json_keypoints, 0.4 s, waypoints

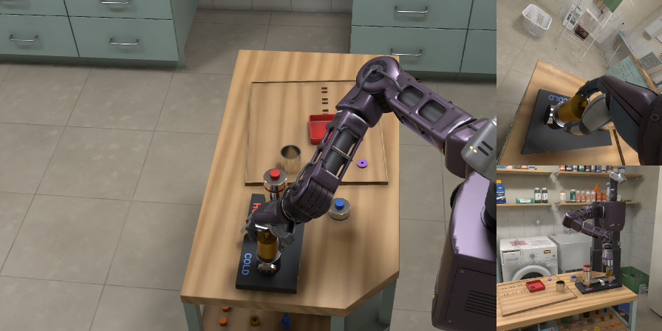R 471 -152 107, 0 1 -100, 97 -24 -1, 50, tips 13 8 104, 20 70 105, 5 70 105, -8 34 55, -18 32 50. Base. Camera 118 745 1319, 27 -64 -72, -94 -34 -6
{"arm": {"points": [471.7, -152.9, 226.7, 437.4, -143.1, 106.9, 505.2, -160.3, 106.5], "thumb": [12.7, 7.9, 104.4], "index": [20.1, 70.5, 105.2], "middle": [5.3, 70.4, 105.2], "ring": [-8.5, 33.8, 55.4], "little": [-18.1, 32.3, 49.7]}, "base": [0.0, 0.0, 0.000]}

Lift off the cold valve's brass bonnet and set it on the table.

{"arm": {"points": [472.7, -152.2, 226.9, 457.3, -119.8, 107.1, 487.5, -183.8, 106.8], "thumb": [12.9, 7.4, 104.4], "index": [20.2, 71.0, 105.2], "middle": [5.3, 71.1, 105.2], "ring": [-8.6, 33.5, 54.6], "little": [-17.5, 32.4, 48.9]}, "base": [0.0, -0.1, 0.000]}
